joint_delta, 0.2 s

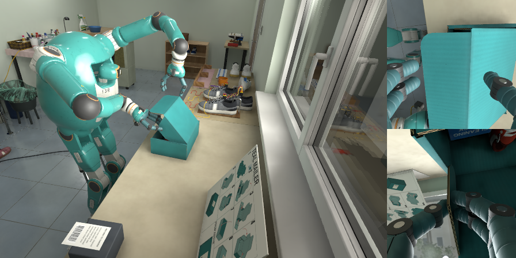R joints 72 45 -94 128 -3 -99 27, 472 -118 912, 91 -6 -41, 11 99 9, 0, tips 0 -7 145, 12 6 146, -12 9 146. L joints 120 37 -107 78 -52 82 50, 465 68 1033, -17 8 -98, 98 -6 -18, 78, tips 0 48 146, 12 -47 147, -12 -47 147. Torso joints 486. Base. Camera 842 -1039 1476, -19 85 -49, 96 26 6

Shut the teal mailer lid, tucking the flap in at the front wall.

R501499500500500499499501t500518489i500484493m500490496 L459450511428533501516501t500500500i500500500m500500500
